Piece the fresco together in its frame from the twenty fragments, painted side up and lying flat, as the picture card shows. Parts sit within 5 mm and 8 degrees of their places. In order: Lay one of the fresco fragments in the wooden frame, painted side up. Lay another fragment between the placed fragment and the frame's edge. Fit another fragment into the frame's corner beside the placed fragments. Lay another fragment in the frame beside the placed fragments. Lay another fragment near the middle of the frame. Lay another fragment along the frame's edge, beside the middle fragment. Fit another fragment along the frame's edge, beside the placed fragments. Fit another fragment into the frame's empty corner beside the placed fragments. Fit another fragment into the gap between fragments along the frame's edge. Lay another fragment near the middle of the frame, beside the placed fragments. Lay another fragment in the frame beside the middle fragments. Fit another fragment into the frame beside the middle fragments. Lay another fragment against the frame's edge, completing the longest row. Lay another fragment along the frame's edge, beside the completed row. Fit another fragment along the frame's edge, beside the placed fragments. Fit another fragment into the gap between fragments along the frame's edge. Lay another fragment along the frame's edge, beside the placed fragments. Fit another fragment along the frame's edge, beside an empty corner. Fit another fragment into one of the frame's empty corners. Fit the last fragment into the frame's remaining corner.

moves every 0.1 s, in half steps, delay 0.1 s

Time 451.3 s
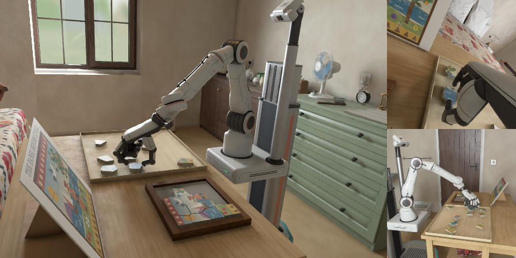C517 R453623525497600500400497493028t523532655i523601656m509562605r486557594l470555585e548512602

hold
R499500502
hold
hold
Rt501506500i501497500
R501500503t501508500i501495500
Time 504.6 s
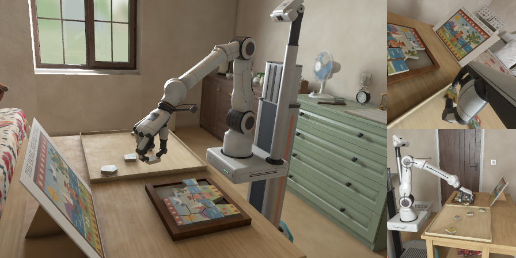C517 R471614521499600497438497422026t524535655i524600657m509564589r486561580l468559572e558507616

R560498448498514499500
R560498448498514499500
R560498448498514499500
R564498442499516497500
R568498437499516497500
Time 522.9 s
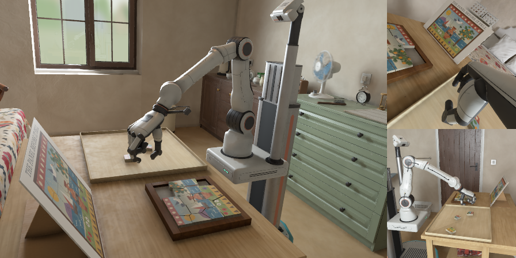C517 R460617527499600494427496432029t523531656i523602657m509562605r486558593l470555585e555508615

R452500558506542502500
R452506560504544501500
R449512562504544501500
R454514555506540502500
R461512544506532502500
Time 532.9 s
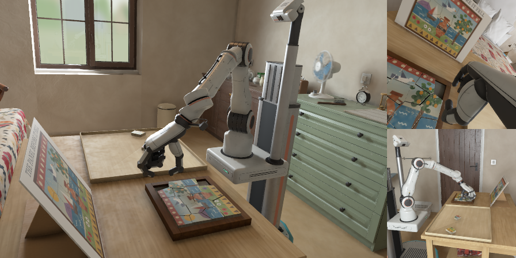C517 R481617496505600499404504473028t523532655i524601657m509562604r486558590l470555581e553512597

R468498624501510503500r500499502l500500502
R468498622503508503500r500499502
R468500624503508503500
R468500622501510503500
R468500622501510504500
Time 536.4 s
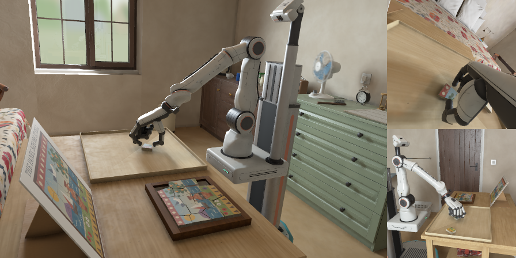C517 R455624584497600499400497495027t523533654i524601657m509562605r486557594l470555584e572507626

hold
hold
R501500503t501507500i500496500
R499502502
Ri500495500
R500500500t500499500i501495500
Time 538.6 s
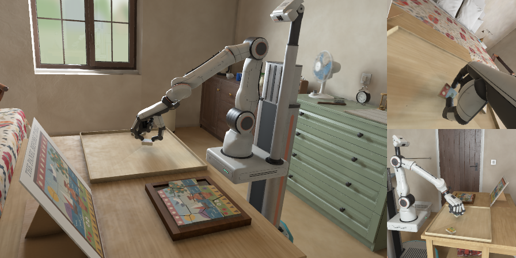C517 R455617584497600499400497496017t524539655i524592657m509563593r486559583l469558575e575507628

R502496501
R504494493500502500500t501511496i502488495m500501498r500501497l500501498
R507490477501506498500
R515486446501516498500
R522484415500526500500m500500498r499501499
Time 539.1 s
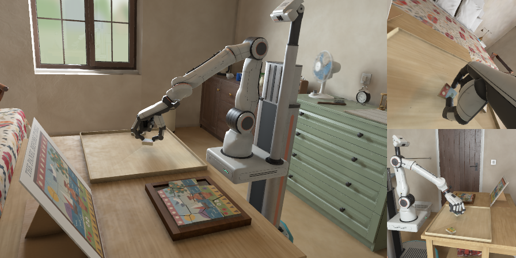C517 R457616578498600500400498502018t524539655i524592657m509564591r486560580l469559573e574507628

R529488394500532500500
R533494382501536498500
R534498379501536498500
R534500377501536498500
R534500379499536496500
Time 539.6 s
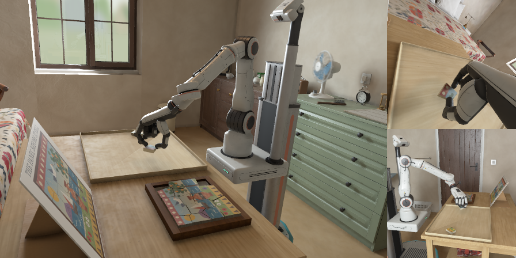C517 R465614550497600501405496531018t524539655i524592657m509564589r485561580l469559573e562507619

R534500379499536496500
R536500379499536496500
R536500377501536498500
R534502383501536498500
R533502389499534497500
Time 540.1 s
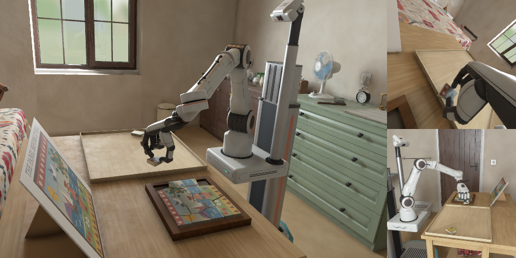C517 R476614517498600503422496562018t524539655i524592657m509564589r485561580l469559573e550515590

R528504396499530497500
R526508403499528497500
R524512415499524497500
R519512433499520497500
R512510454499514497500
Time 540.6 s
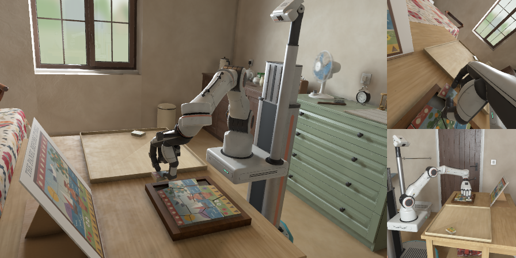C517 R483616491499600505442495581018t524539655i524592657m509564589r485561580l469559573e544536563

R505506476
R503500490496502499500
hold
R501498503
hold
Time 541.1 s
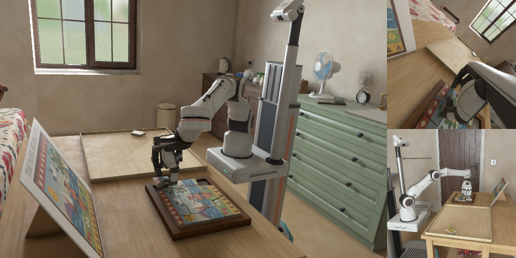C517 R485617485500600504446497584018t524539655i524592657m509564589r485561580l469559573e542545556

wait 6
R501496504
hold
hold
hold
R501498504501500498500
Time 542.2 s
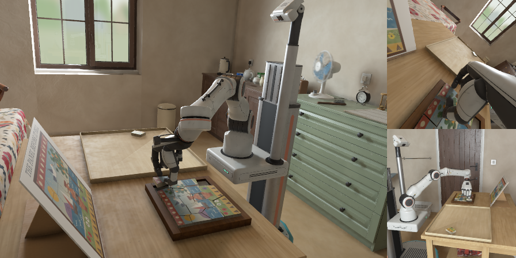C517 R485617486500600504446497584018t524539655i524592657m509564589r485561580l469559573e542544556

R500502506501500496500
R500506506501500496500
R501508504
R501508503
R501508503
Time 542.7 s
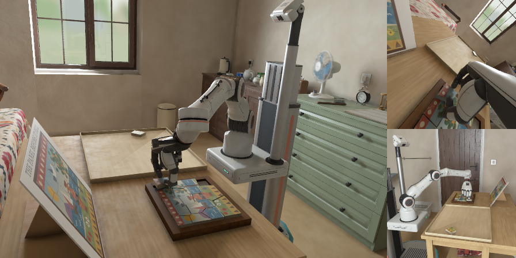C517 R485619486502600505446497584018t524539655i524592657m509564589r485561580l469559573e541545556

R502508501
R504506499
R504506499
R502506501498500499500
R499504504495500496500
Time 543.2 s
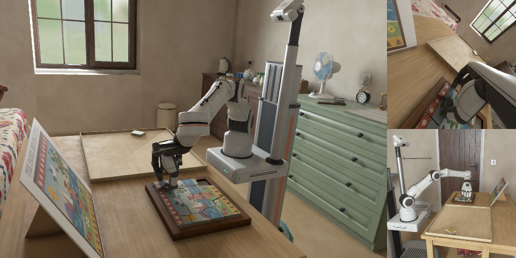C517 R486621486502600504446497584018t524539655i524592657m509564589r485561580l469559573e542546555

R498502506491500495500
R498500506489500495500
R498498506491500495500
R499498504495500496500
R501498504
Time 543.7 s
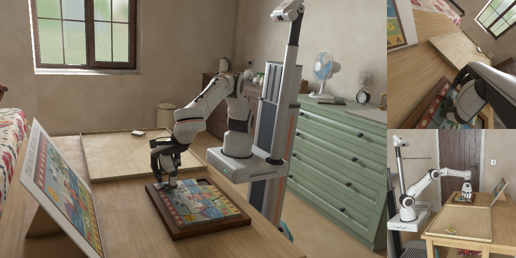C517 R485622486507600498446506584018t524538655i524592657m509564589r485561580l469559573e541542558

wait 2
Rt500509497i501492497
Rt500503499i500497499
R501496504t500499500i500501500
R501494504t500498500i500502500
R501488503t500498500i500503500
R501482504t500497500i500503500
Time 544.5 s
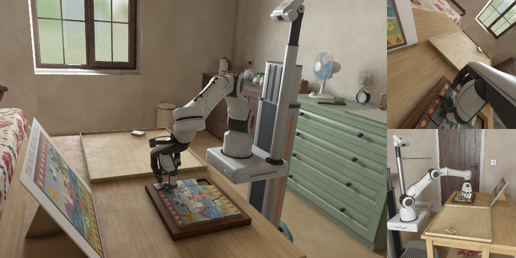C517 R485622486507600497446506584020t524537655i524592657m509564589r485561580l469559573e541541559

R498476512498496499500t499494501i499508500m500498507r500498505l500500503
R492474525498490499500t499495500m500497510l501497507
R485480548499480502500t499497499m500499512r501496506l500498505
R479490569499470504500m500500509r500499507l501497507
R477494581497464503500r500499506l501499506
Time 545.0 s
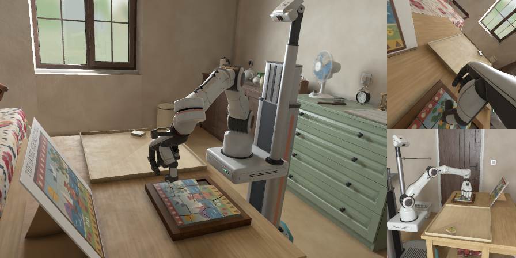C517 R483617493507600497437507577029t523531655i523601657m509561601r486557586l469557579e543529570

R475496593497460503500m500500503r500501505l501498504
R470498602499456504500r500500503l501500502
R467498611499452504500r500500502
R467498620498450506500
R465498625496446505500r500500501
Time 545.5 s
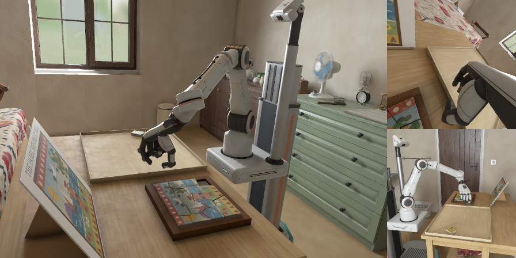C517 R475617516506600497413507549029t523531655i523601657m509562605r486557593l470555584e549514593

R464498627498446506500
R465498625498446506500
R466498621498448506500m500500501
R470498604500456506500
R476498576501468504500
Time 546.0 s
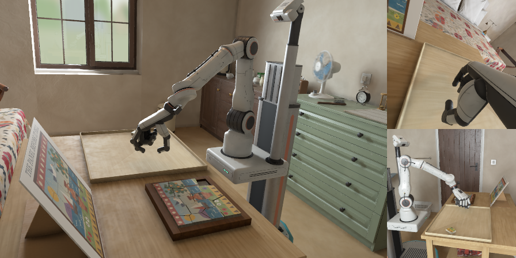C517 R464617549505600496400505499029t523531655i523601657m509562605r486557593l470556584e564507621

R482498557501476503500
R484498552499480502500
R485498554499480502500
R484498552499478504500
R485500550499478502500
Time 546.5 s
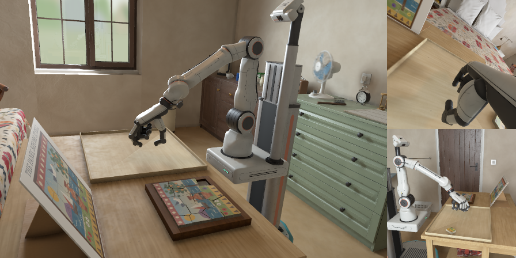C517 R459617566504600497404503474029t523531655i523601657m509562606r486557594l470556584e570507626

R485500548501480503500
R485498548501480503500
R488498546499480502500
R485500548499480502500
R483500553500476500500
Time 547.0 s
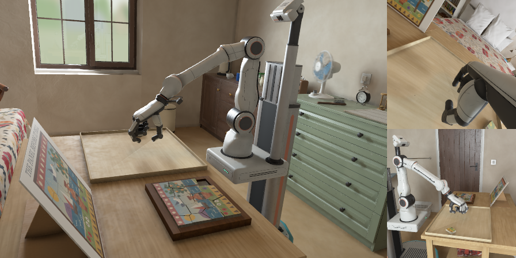C517 R454617579502600497411500455029t523531655i523601657m509562606r486557594l470556584e571507625

R482500557500474500500
R482498559499474502500
R480500563501472503500
R476500576501466503500
R472502590499460502500
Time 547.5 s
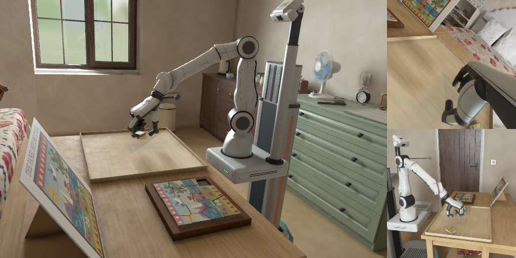C517 R448617597501600497427498432029t523531655i523601657m509562606r486557594l470556584e560507625

R468506601499456502500
R467512607502452501500
R468518601502454501500
R475518580503464499500
R485514554503476499500
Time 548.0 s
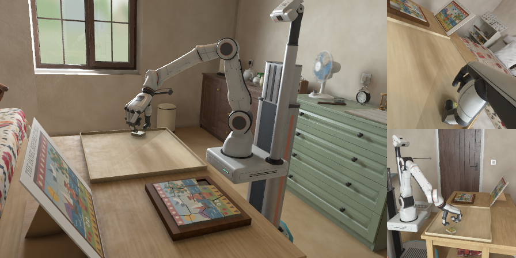C517 R440619621498600496457495410029t523531655i523601657m509562606r486557594l470556584e541511632

R493508529503488499500
R499504510503496499500
R499500502
hold
hold
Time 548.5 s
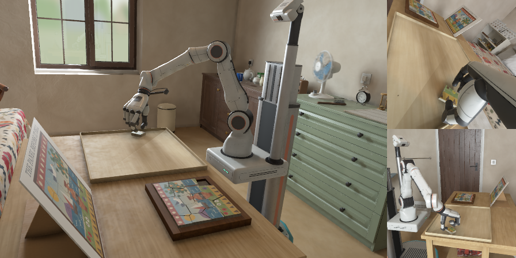C517 R437621629499600496468496405029t523531655i523601657m509562606r486557594l470556584e534514636

hold
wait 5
R503500499
R503500497
hold
hold
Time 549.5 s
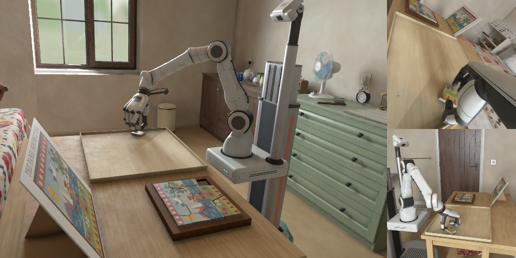C517 R438621629499600497468497405029t523531655i523601657m509562606r486557594l470556584e534514635

hold
R500502500
R500506500
R500510500
R500512500
R500510500
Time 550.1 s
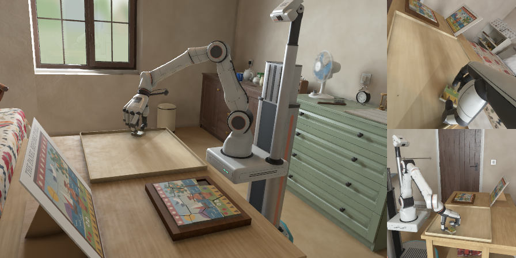C517 R437623629499600497468497405029t523531655i523601657m509562606r486557594l470556584e533514636

R501508498
hold
hold
hold
R502500501t501508500i500495500
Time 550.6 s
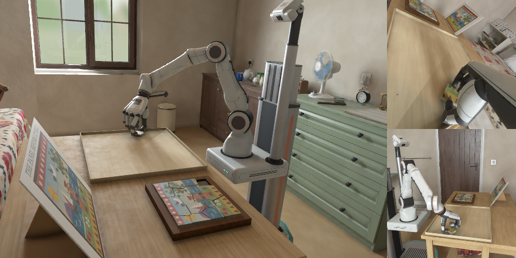C517 R437625628499600497468497405029t523531655i523601657m509562606r486557594l470556584e532515636

hold
Rt500504500
Ri501498499
Rt500503499i501495498m500500497r500500498l500500498
Ri501496498m500500496r500500496l500500497
R502498501t500504499i500496499m500500496l500500496
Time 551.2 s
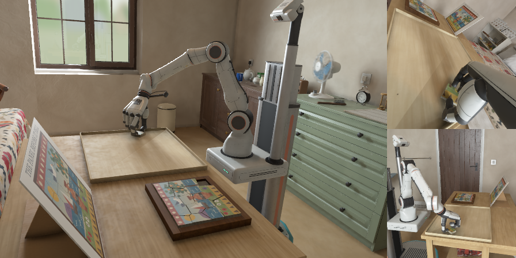C517 R437625628499600497468497405023t524536655i524598656m509562604r486557592l470556583e532515636

R502494501m500500496r500501497l501501497
R502486501502500501500r500501498
R500478500t501505499i501496499m500500497r500501498
R501472498t501506498i501495498r500501498l500500498
R503472499i501494498m500501497r500501497
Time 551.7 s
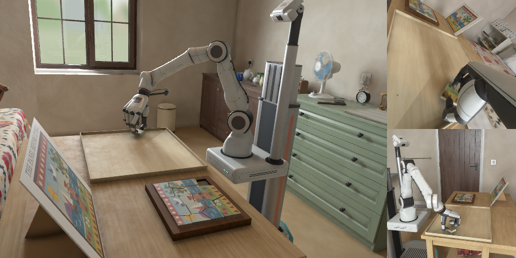C517 R437622629499600497468497405022t524536655i524597657m509562599r486558588l470557580e533514635

R502478501
R500484500t501507497i501493497m500501497r499501497l500501498
hold
Rt500509497i501492497m500500497r500501498l500501498
hold
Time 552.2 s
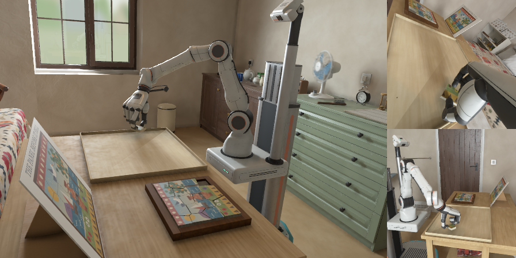C517 R437618628499600497468497405023t524536655i524597657m509563594r486559584l469558576e535513635

Rt501510497i502490497m500500497r500501498l501501498
R503496499
R507492492t501511496i502489496m500501498r499501497l501501498
R515488479500504500500
R532484451500510500500
R549482425498514499500t501512496m500500498r500501498l500500499
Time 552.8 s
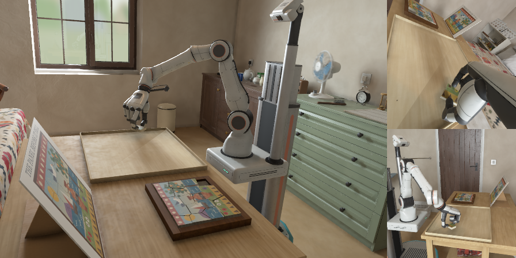C517 R439616625499600497466497406023t524536655i524597657m509564591r485561581l469559573e540511632

R561486406500518500500
R565494399500520500500
R566496395497520501500
R566498395497520501500
R566498395497520501500
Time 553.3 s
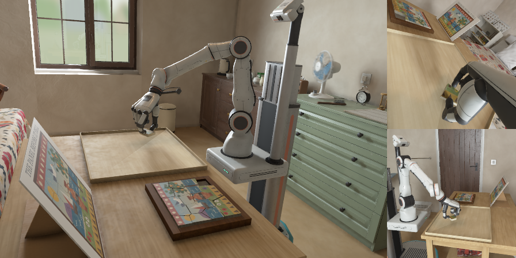C517 R454614602499600497451497413023t524536655i524597657m509564589r486561580l469559573e560507625

R566498395496520499500
R568498396496520499500
R566498397497520501500
R558498407497518501500
R548498421496514501500
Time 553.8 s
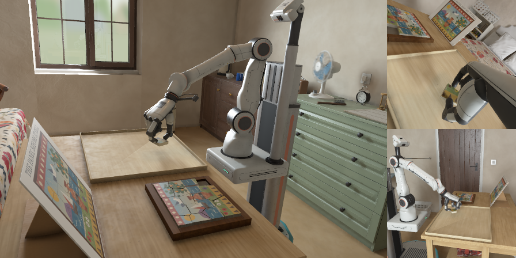C517 R472614573499600497435498424023t524536655i524597657m509564589r486561580l469559573e582508628

R543498430496514501500
R539496435496512499500
R537496440498510499500
R534498444498510499500
R537498442496512499500
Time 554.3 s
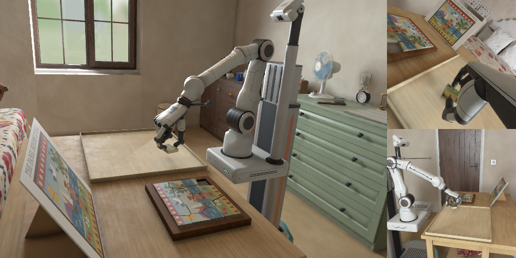C517 R485614552499600497425497434023t524536655i524597657m509564589r486561580l469559573e584509637

R535498442496512499500
R534496444498510499500
R535498442498510499500
R539498435496512499500
R544498426496514499500
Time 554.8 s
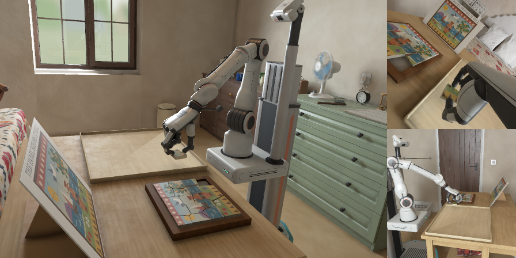C517 R495614536499600496418497442023t524536655i524597657m509564589r486561580l469559573e577508637

R551500417499516497500
R556500408499518497500
R560500401496518499500
R560504401496518499500
R553510412499518497500
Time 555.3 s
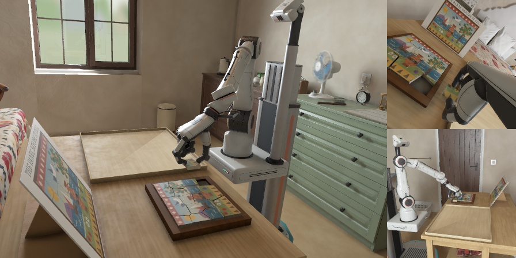C517 R509614514499600495411497455023t524536655i524597657m509564589r486561580l469559573e568507626

R542510432499514497500
R530508451497508497500
R517504474497504497500
R507502490
hold
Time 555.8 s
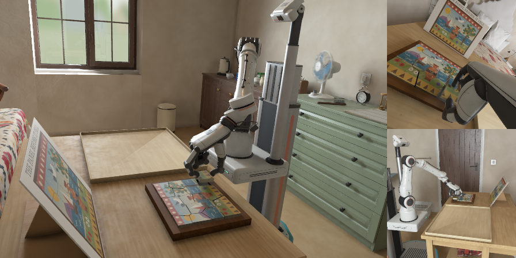C517 R520617497499600495406498466023t524536655i524597657m509564589r486561580l469559573e565508609

R500498500
hold
R499498502500500500500
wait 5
R499498504
hold
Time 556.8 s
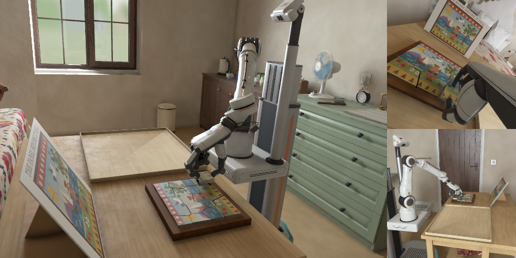C517 R520617496500600494406498466023t524536655i524597657m509564589r486561580l469559573e565508609

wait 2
R499500504500502500500
R497502503
R497504503t502512496
R499506502501502503500
R499508502
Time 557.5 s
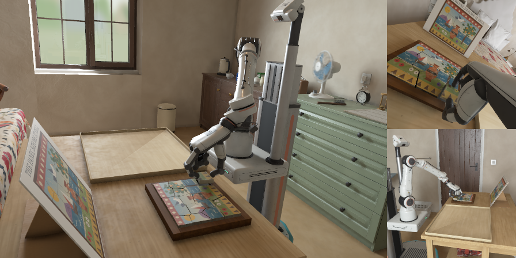C517 R520618497499600494406498467023t524536655i524597657m509564589r486561580l469559573e565508608

R500510500500500500500
R498508499
R499506497
R499504497
R500506500499500502500
